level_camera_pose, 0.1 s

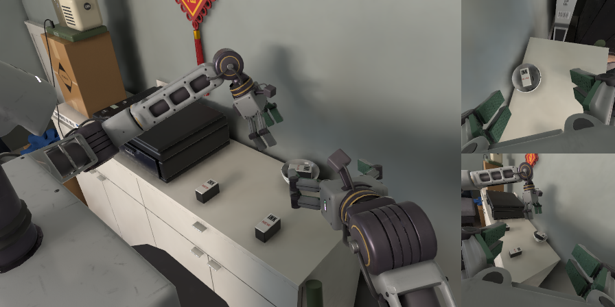R 135 426 514, -10 35 93, 99 0 11, 112. L 69 558 874, 46 88 -13, -25 -1 -97, 112. Camera 768, -5 57 82, 100 8 0
R534607379490535593599500511112 L517640468546588487475499403112

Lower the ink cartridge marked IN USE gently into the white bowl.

done
